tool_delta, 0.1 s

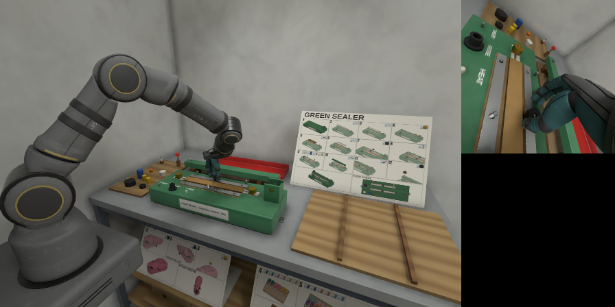R -69 355 744, -1 100 2, -48 -2 88, 32, tips 12 15 105, 20 60 105, 6 60 105. Base. Camera 437, -1 34 94, 100 3 0

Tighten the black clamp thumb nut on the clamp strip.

R507522500500500500497t501503500i500500500m500500500 B500500500
